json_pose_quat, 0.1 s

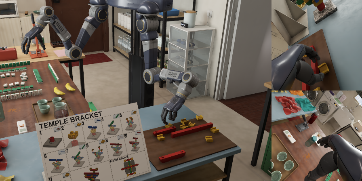R 521 -280 319, 0 0 -100, 100 0 0, 96, tips 15 -12 123, 21 106 124, 4 106 125, -13 107 122, -28 104 102. L 251 525 58, 0 -1 -100, -99 17 0, 38, tips 15 -20 124, 24 -73 125, 6 -74 125, -10 -40 66, -21 -40 59. Base. Camera 1340 1281 837, -67 -61 -42, -68 73 1
{"right": {"position": [0.521, -0.280, 0.319], "rotation": [0.001, -0.707, -0.707, 0.001], "gripper": 0.096, "thumb": [0.015, -0.012, 0.123], "index": [0.021, 0.106, 0.124], "middle": [0.004, 0.106, 0.125], "ring": [-0.013, 0.107, 0.122], "little": [-0.028, 0.104, 0.102]}, "left": {"position": [0.251, 0.525, 0.058], "rotation": [0.005, 0.644, -0.765, 0.002], "gripper": 0.038, "thumb": [0.015, -0.020, 0.124], "index": [0.024, -0.073, 0.125], "middle": [0.006, -0.074, 0.125], "ring": [-0.010, -0.040, 0.066], "little": [-0.021, -0.040, 0.059]}, "base": [0.000, 0.000, 0.000]}

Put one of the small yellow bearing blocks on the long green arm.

{"left": {"position": [0.250, 0.525, 0.051], "rotation": [-0.001, 0.644, -0.765, -0.001], "gripper": 0.039, "index": [0.024, -0.074, 0.125], "ring": [-0.010, -0.040, 0.065]}}
